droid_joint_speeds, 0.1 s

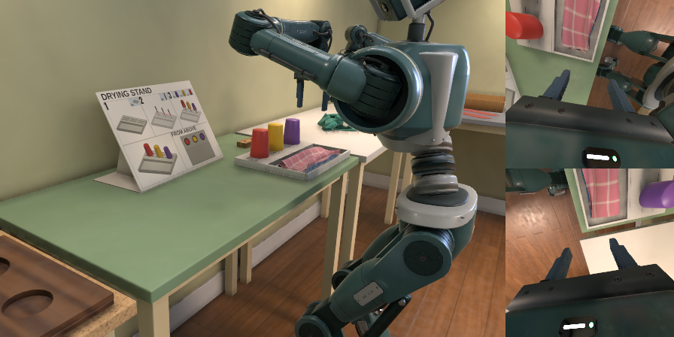R joints 95 87 -70 128 -74 109 -46, 299 -358 233, -1 0 -100, 100 -1 -1, 70. L joints 110 8 -86 108 -70 90 10, 306 -48 236, 1 -1 -100, -100 1 -1, 70. Torso joints 353. Base. Camera -199 1097 436, 50 -81 -31, -84 -53 3

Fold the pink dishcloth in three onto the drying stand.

done
